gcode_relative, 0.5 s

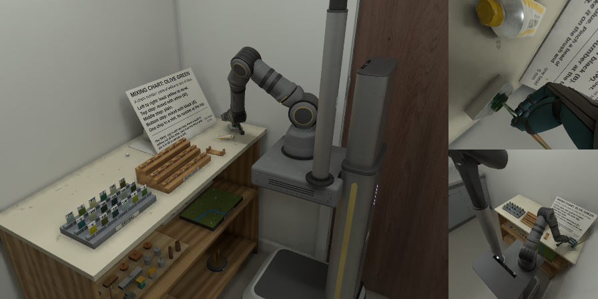R 492 -247 859, 6 -95 -31, 98 11 -15, 4, tips 13 31 105, 18 47 106, 4 48 105. Base. Camera -331 1160 1535, 47 -75 -46, -86 -52 -3

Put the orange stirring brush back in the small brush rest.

G91 G1 X-9.9 Y-0.8 Z-0.2 A0.0 B0.0 C0.0 S0.0
M100 (thumb) -1.0 0.2 0.0
